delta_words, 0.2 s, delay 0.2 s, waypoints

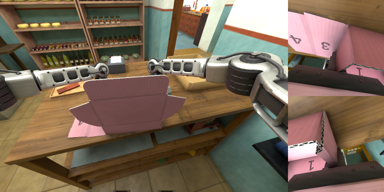R 65 392 304, 7 84 -54, 99 1 13, 9. L -167 401 285, 7 84 -54, 99 0 14, 3. Base. Head 0 43. Camera 426, 0 68 73, 100 0 0

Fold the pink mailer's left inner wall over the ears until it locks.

R right 1 down 19 tipaway 0 close 1 L left 4 down 4 ccw 1 tipright 1 close 3 B500500500 E499500
